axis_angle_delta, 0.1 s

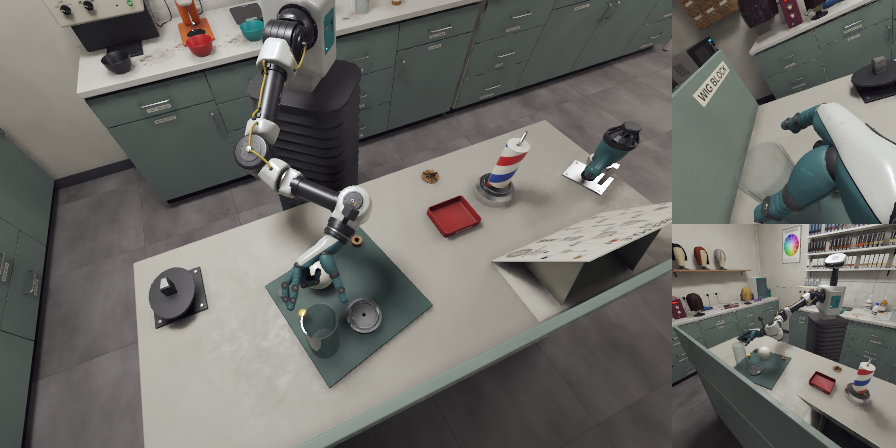R 325 -778 202, 37 -78 -50, -90 -43 0, 96, tips 15 -10 123, 24 100 126, 7 104 125, -10 40 66, -21 39 60. Base. Camera 470 -988 841, -22 52 -82, 94 34 -4

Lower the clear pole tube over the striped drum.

position: 0.1 -0.1 0.0; thumb: 0.0 -0.1 0.0; index: 0.1 0.4 -0.1; middle: 0.0 0.0 0.0; ring: 0.0 0.0 0.0; little: 0.0 0.0 -0.1
base: 0.0 0.0 0.0
